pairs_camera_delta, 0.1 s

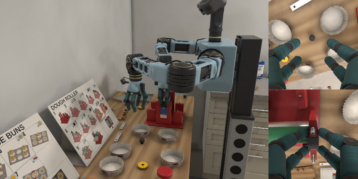R 165 65 1254, 2 95 32, -28 31 -91, 15, tips 19 -16 131, 19 15 131, -19 16 131, -19 -15 131. L 9 82 1091, 2 95 32, 64 -26 72, 44, tips 19 31 131, 19 -30 131, -19 -30 131, -19 30 131. Base. Camera 612, -2 -95 -32

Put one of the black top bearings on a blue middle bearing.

R: position x=+0 y=+1 z=+1 rotation rx=+0.1 ry=+0.0 rz=+0.0 grip=-15 thumb thumb_x=+0 thumb_y=+3 thumb_z=-1 index index_x=+0 index_y=-3 index_z=-1 middle middle_x=+0 middle_y=-4 middle_z=-1 ring ring_x=+0 ring_y=+3 ring_z=-1 | L: position x=+0 y=+0 z=+0 index index_x=+0 index_y=+0 index_z=+0 middle middle_x=+0 middle_y=+0 middle_z=+0 ring ring_x=+0 ring_y=+0 ring_z=+0 | base forward=+0 left=+0 turn_left=+0.0
